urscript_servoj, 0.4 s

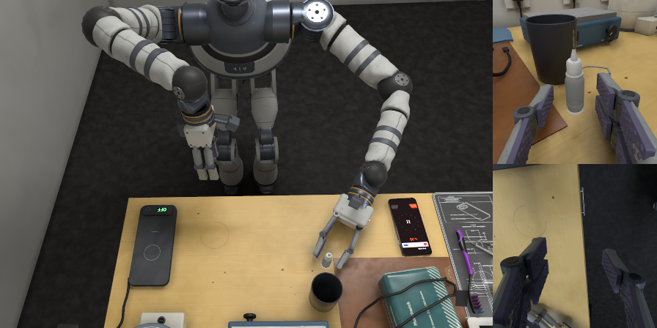R joints 157 17 64 82 -55 -77 150, 491 -59 153, 14 7 -99, -99 10 -13, 60. L joints 91 51 107 78 -64 -9 138, 679 218 28, 82 -52 -25, -54 -84 0, 46. Torso joints 341. Camera 1020 60 936, -55 -4 -83, 0 100 -4
servoj([2.7318, 0.2971, 1.1181, 1.4250, -0.9684, -1.3485, 2.6255]) # right
rq_move(128) # right
servoj([1.5796, 0.8899, 1.8640, 1.3696, -1.1256, -0.1638, 2.4025]) # left
rq_move(157) # left
set_torso([0.341])

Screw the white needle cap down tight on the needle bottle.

servoj([2.7320, 0.2978, 1.1179, 1.4260, -0.9685, -1.3481, 2.6257]) # right
servoj([1.6200, 1.0562, 1.7823, 1.5546, -1.1212, -0.1142, 2.4669]) # left
